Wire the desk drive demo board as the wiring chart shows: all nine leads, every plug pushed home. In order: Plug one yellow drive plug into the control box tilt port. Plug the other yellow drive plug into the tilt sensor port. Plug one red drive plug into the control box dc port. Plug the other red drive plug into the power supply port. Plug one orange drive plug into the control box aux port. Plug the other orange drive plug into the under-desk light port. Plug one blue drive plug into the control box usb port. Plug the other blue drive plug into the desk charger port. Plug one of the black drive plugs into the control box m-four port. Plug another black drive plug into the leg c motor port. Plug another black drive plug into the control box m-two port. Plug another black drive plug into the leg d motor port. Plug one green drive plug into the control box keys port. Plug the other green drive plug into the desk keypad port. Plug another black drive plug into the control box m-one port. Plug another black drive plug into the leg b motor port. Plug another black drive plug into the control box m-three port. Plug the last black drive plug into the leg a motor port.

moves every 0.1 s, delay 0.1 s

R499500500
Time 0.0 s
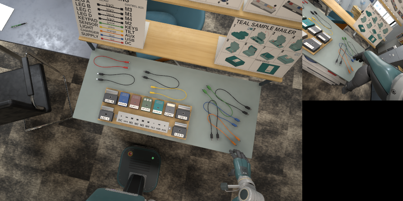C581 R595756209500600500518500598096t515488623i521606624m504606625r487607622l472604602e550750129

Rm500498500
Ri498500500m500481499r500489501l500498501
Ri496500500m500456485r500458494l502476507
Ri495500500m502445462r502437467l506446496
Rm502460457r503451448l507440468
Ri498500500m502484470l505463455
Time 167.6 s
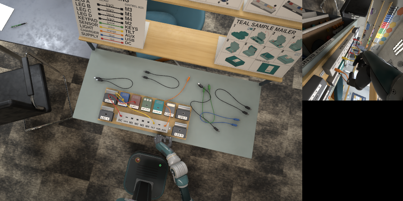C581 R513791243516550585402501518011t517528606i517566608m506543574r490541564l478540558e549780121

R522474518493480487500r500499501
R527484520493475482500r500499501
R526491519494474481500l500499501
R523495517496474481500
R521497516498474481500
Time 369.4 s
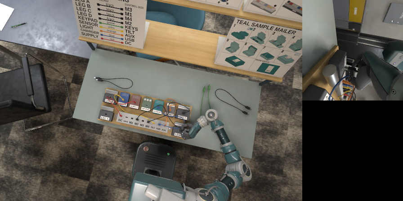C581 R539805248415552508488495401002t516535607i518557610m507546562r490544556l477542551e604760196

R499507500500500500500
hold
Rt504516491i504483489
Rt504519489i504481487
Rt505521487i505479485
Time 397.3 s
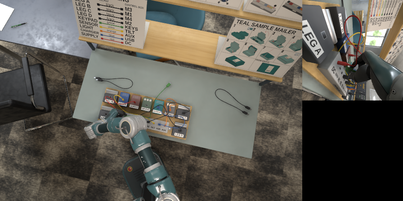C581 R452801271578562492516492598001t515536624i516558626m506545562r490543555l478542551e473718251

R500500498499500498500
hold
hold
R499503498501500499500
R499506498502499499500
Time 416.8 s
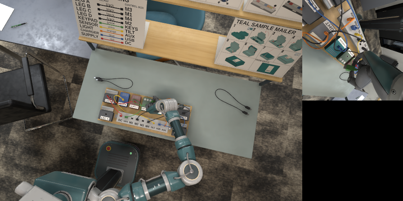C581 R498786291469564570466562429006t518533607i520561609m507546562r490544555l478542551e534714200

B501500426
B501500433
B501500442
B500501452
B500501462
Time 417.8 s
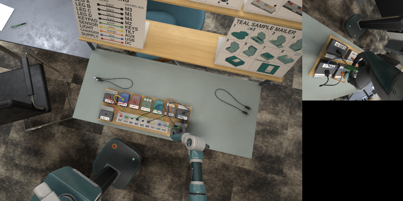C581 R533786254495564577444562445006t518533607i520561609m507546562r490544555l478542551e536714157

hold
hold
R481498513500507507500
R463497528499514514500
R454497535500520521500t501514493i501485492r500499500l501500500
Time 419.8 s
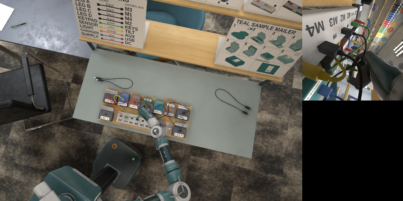C581 R486798292517544588402500519005t518533607i519561609m507546562r490543555l478542550e525747174

Rm500500501l500500501
R498498500
hold
hold
hold
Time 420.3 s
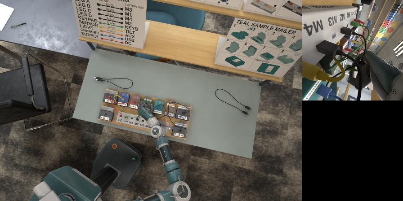C581 R486798292517544588402500519006t517532607i518561609m507546562r489544555l477543550e525746174

R499505499499500501500
R499511499498499503500
R498514499498499504500
R498513498498499503500
R498510499
R498508500499500500500
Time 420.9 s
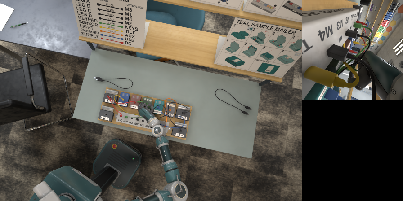C581 R486803292514546587402497518006t517532607i518561609m507546562r489544555l477543550e522751173

R498507500
R498506499
R499504499
Rt502516492i503484491r500499501l501499500
Rt503518490i504482488
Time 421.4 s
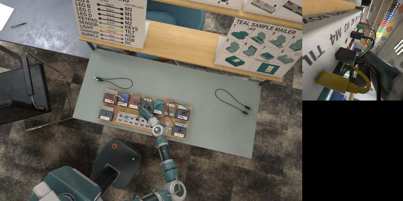C581 R486806292514547587402497517006t517532607i518561609m507546562r489544555l477543550e521753174

Rt503520488i503480486
Rt503522487i502478485
Rt504524485i504476483
Rt505525483i505475481
R499501499
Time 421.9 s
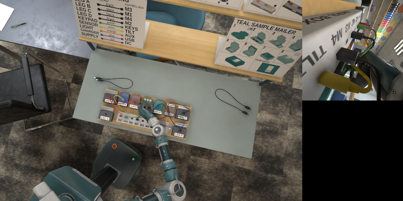C581 R486807292514548587402496517005t516533607i518561609m507546562r490543556l478542551e520753174

R499502498
R499503498
R499504498
R500504498
R500505498
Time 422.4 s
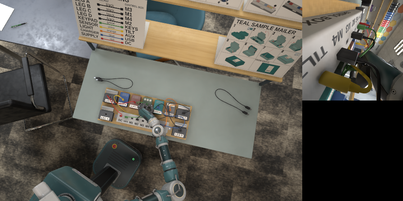C581 R486807292514547587402497517005t516533607i518561609m507546562r490543556l478542551e520754173

R501506498
R501507497
R501508497
R501509497
R501510497
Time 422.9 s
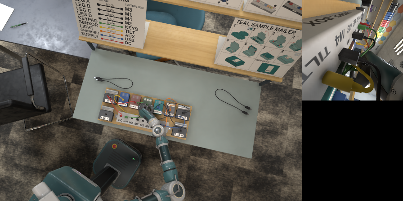C581 R486807292514547587402496517005t516533607i518561609m507546562r490543556l478542551e520755173

R501511497
R501512497
R501512497
R501510497
hold
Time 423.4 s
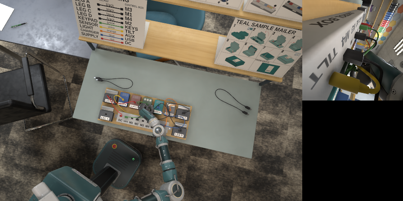C581 R486809292513547587402496517005t516534606i518562609m507546562r490543556l478542551e519756173

hold
hold
Rt505524485
hold
hold
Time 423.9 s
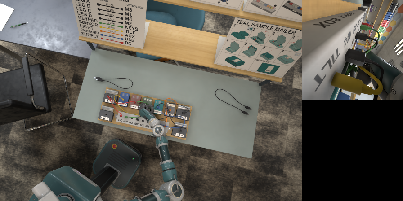C581 R486809292513547587402496517005t516534606i518562610m507546562r490543556l478542551e518756173

R500508496
R500509495
R500510495
R500511495
hold
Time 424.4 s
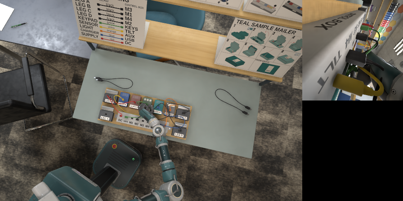C581 R486810291513547587402496517005t515534606i518562610m507546562r490543556l478542551e518757173

hold
hold
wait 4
R501508496
R501509496
R500510496
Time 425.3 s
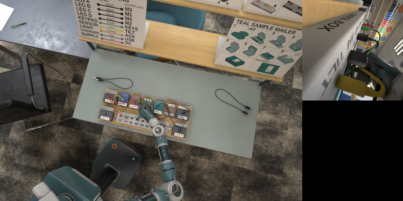C581 R486810291513547587402496517005t515534606i518562610m507546562r490543556l478542551e518757173

R500511495
hold
hold
hold
hold
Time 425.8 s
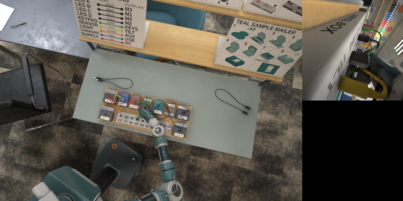C581 R486811291513548587402496517005t514534606i518562610m507546562r490543556l478542551e518757173

hold
R499503498500500500500t506522486i505476483m500499501l500500501
R498499499t505512494i503487491m500499505r501498503
R498499499t503498499i500501497m499498510r500499505l501498505
R498499499t503493501i499506498m499500508r500499506l501498508
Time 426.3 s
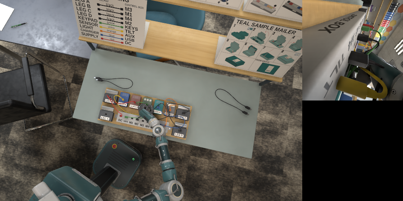C581 R486811291513548586402496517005t515534606i519561610m507545564r490542557l477542551e518757173

R497497499502500499500t502492502i498507499m500500506r500499504
R498493500503500499500t501493501i499506500r500500502
R498492502504500499500t500498499i500502500r500500502
R498493502504501499500i500499500m500500501r500500502
Rr500500502
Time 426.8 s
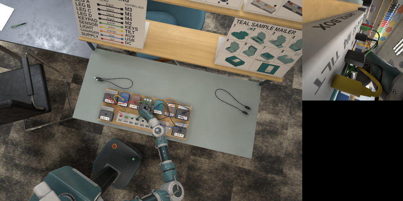C581 R486809291514546588402496517016t518525607i517569608m506544573r490541563l478539559e518757172

Rt500501500r500500502
R499499500
Rr500499501
Rt500502500i500497500
Rt500504500i501495500
Rt500504500
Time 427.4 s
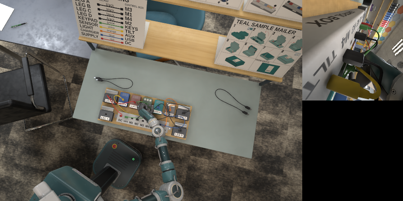C581 R486808292514544589402496518013t518527606i517566608m506544574r490540566l478540559e518758172

Rt500503500i501495500
Rt500502500i500495500
Rt500501500i500495500
Rt500503498i500496498r500500499
Rt501513493i502488492m500500497r500500497l501500498
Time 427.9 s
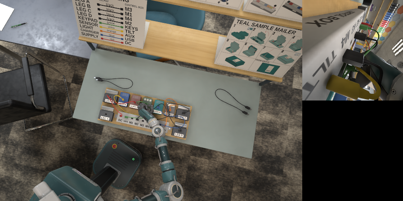C581 R486808292514544589402496518007t517530607i518560608m506544574r490540566l478540559e518758172

Rt502521487i504481486
Rt503523487i505479485m500500497r500500497l501500497
Rt503525485i505477484m500500497r500500497
Rm500500497r500500497l500500498
Ri505476483m500500497r500500497l500500498
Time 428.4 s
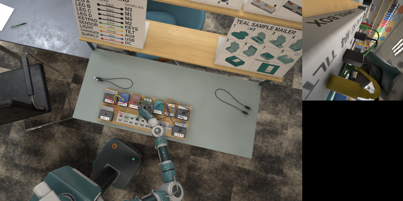C581 R486808292515544589402496518005t518532607i518560608m506544569r490540562l479540556e518757172

Rm500500497r500500497l500501498
hold
Rm500500497r500501498l500501498
R499501498
R500503497
R501504496m500501498r500501499l500501498
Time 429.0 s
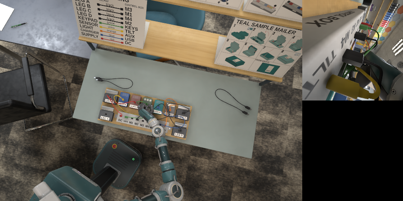C581 R486808292514544589402496518005t518532607i518560609m507544565r490540558l478541552e518758171

R501505496
R501507497
R502508497r499501499
R502509497
R502510497
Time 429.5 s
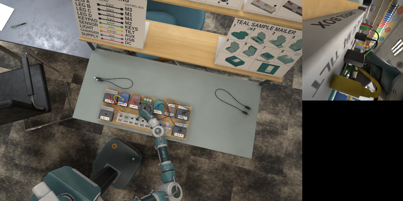C581 R486808292514543589402496517005t516532607i518561609m507545563r490542557l478542551e517758171

R502510497
R502510497
R502510497
hold
hold
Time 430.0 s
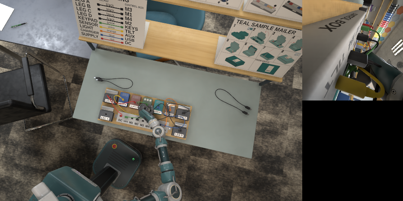C581 R486809291514543589402496517005t515533607i518561609m507545563r490542556l478542551e516759171

R502508498
hold
hold
hold
R502509498
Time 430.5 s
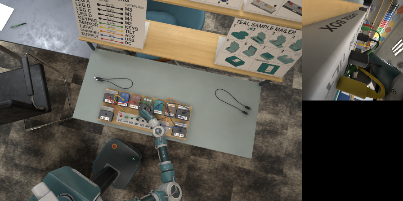C581 R486809291514544589402496517005t515533606i518561609m507545563r490542556l478542551e517759171

R502510498
R502511498
hold
hold
Rt506524484i506474481r500501499
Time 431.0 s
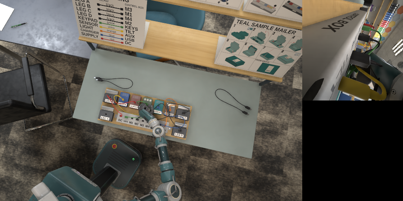C581 R486810291514544589402496517005t515533606i518561609m507545563r490542556l478542551e516759171

hold
hold
R501509497
R500510497
R500511497
R499512497
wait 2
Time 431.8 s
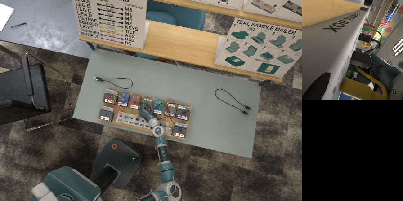C581 R486810292514544589402496518005t514533606i518561610m507545563r490543556l478542550e516760172

hold
hold
hold
hold
R501509496
R502509496
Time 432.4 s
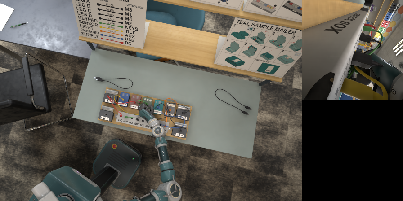C581 R486811292514545588402497518005t514533606i518561610m507545563r490543556l478542550e516759172

R503510496
hold
R503510496
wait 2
R500505498501500500500t506522487i506476483m500500501r500500501l500500501
R498500500500500500500t504512494i503487491m500499505r500498503l501498502
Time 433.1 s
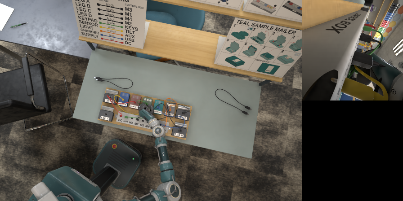C581 R486811292514545588402496518005t515533606i518562610m507545563r490543556l478542550e516760172

R498499500t503499499i500501497m500499509r500498506l501497505
R498498500t502493501i499506498m500501507r500498508l501498508
R497496499t502492502i499507499m500500506
R497493499t501494501i499506500r500500504
R497490501502500500500t500498499i500502500
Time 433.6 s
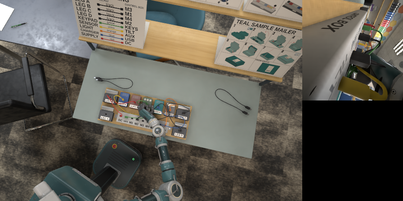C581 R486811291515546588402497518013t517528607i517566608m507545572r490540564l479539558e517758172

R498490501t500500499i500499500
R498494501m500500501
Rt500501500
hold
hold
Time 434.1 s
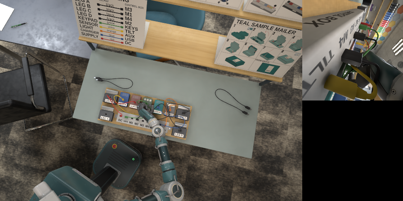C581 R486807292514544589402496518015t518526606i517568608m507544574r490540566l479539559e518757172

Rt500502500i500497500
Rt500504500i501495500
Rt500504500i501495500
Rt500503500i501495500
Rt500501500i500495500
Rt500497500i500495500
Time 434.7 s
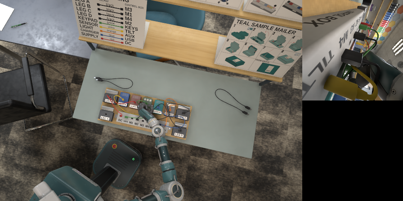C581 R486807292514544589402496518008t517530607i518562608m507544574r490540566l479539559e518757172

Rt500503498i500496498m500500499
Rt501514493i502489492m500500497r500500498l500500498
Rt503523488i504482487r500500497
Rt503523486i505479485m500500497r500500497l501500497
Rt503525485i505477484m500500497r500500497
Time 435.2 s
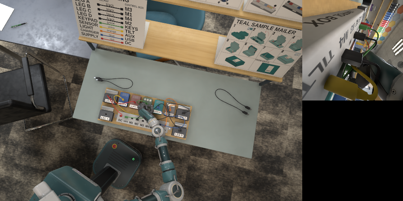C581 R486807292514544589402496518006t517531606i518560608m507544572r490540564l479539558e518757172

Rm500500497r500500497l501501498
Rm500500497r500500497l500500498
Ri505476483m500500497r500500497l500500498
hold
Ri505476482m500500497r500501497l500501498
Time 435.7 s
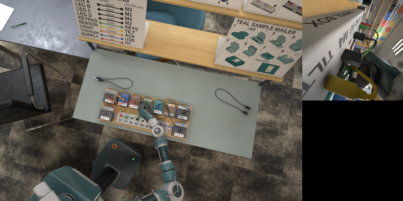C581 R486807292514544589402496518005t517532607i518560609m507544567r490540559l479540554e518757172

R500502498
R502503496
R502505496m500501498r500501499l500501498
R502507497500500499500
R502508497
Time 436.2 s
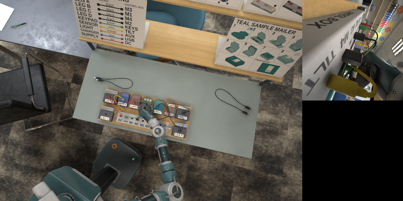C581 R486807292514544589402496518005t517532607i518560609m507544564r490541557l478541552e518757171

R502509497r499502499
R502510497
R502511497
R502510498
R502509498
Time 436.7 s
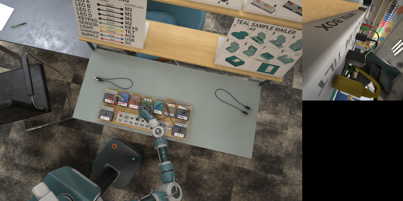C581 R486808291514543589402496517005t515533607i518561609m507545563r489543556l478542551e517759171

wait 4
R501508497
hold
R500510496
R500511496
hold
